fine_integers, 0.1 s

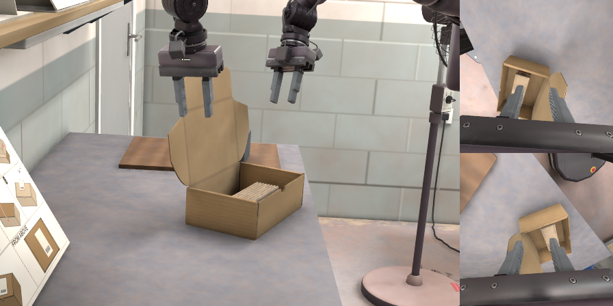R 545 -137 1085, -5 46 -89, -96 21 16, 41. L 551 271 1120, -4 -20 -98, 98 20 -8, 40. Base. Camera -129 1478 1412, 43 -86 -26, -89 -46 5
54473,-13686,108486,-17394,22378,5878,4112,55125,27108,112039,19134,23522,-2760,3987,0,0,0

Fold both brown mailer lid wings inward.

59522,-13832,109108,-18298,20638,7100,4037,59710,27371,113321,20316,22009,-3272,3987,6,-1,-3
